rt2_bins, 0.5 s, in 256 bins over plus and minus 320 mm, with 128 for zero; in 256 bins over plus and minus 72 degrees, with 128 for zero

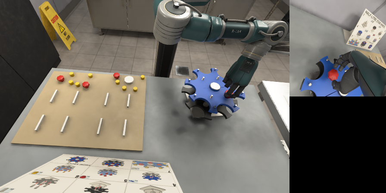R 519 69 170, -6 6 -100, 70 -70 -8, 32, tips 10 21 123, 25 68 125, 4 69 125, -10 42 57, -22 41 52. Base. Camera 808 -357 611, -58 13 -81, 17 98 4

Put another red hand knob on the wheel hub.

0 112 103 140 128 128 172 116 129 126 128 128 131 128 129 131 128 128 128 129 128 127 130 128 128 128
